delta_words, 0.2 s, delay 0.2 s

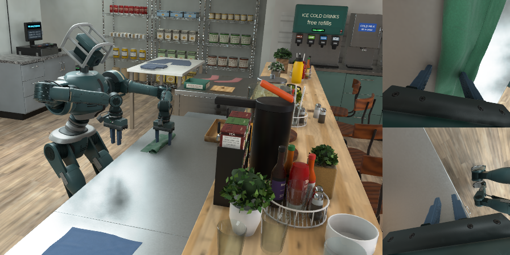R -333 639 1626, 0 100 1, -87 0 49, 26. L -123 735 1899, 0 100 1, -93 0 38, 66. Base. Camera 749, 1 32 95, 100 -4 0

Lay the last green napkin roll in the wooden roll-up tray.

R right 0 L down 1 tipaway 0 close 11 B500500500
